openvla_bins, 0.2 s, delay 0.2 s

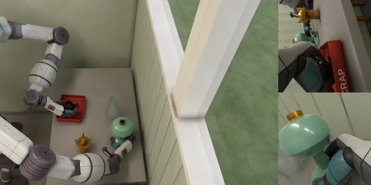R -112 275 1749, -27 -35 90, 94 -28 18, 81, tips 30 8 154, 30 104 155, 9 116 154. L -446 93 1838, 52 -10 85, -73 -57 38, 73, tips 22 -10 153, 30 -106 155, 6 -101 154. Base. Camera 2292, 10 -64 -76

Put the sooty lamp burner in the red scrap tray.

128 128 128 128 128 128 142 128 128 128 128 128 128 128 128 128 128 128 128 128 128 128 164 128 129 128 128 127 128 128 127 128 128 128 128
